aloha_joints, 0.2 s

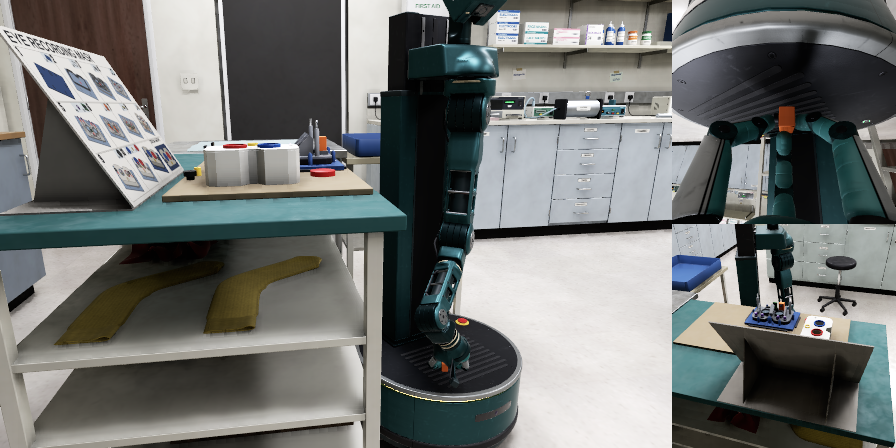R joints 56 2 61 24 -94 105, 155 -99 308, -56 38 -74, -79 -51 33, 16, tips 0 -20 152, 18 10 152, -7 4 147. Torso joints 356. Base. Camera 1011 -905 1014, -85 45 -26, 47 88 -1
[0.984, 0.038, 1.071, 0.426, -1.644, 1.839, 0.11, 0.000, -0.020, 0.152, 0.018, 0.010, 0.152, -0.007, 0.004, 0.147, 0.356, 0.000, 0.000, 0.000]

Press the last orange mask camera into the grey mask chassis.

[0.984, 0.041, 1.066, 0.426, -1.643, 1.840, 0.01, 0.000, -0.011, 0.148, 0.006, 0.004, 0.147, -0.007, 0.004, 0.147, 0.356, 0.000, 0.000, 0.000]
